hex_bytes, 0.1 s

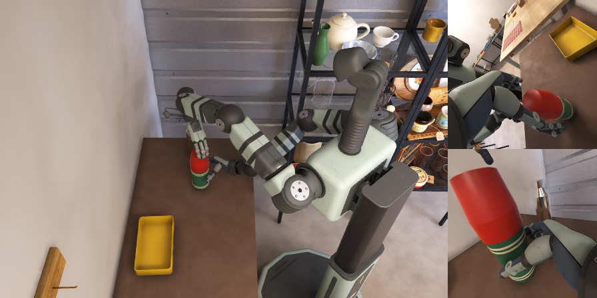R -84 1345 1047, -86 41 -32, -35 0 94, 81, tips 13 -10 103, 18 89 104, 3 90 105, -11 90 102. L -106 1191 1038, 1 100 1, -41 0 91, 81, tips 13 10 103, 18 -89 104, 3 -89 105, -11 -90 102. Base. Camera 1425, 0 76 66, 100 0 0

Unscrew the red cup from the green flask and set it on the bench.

808802850800800800000800800800800800800800800800800800800800800800800800800000800800800800800800800800800800800800800800800
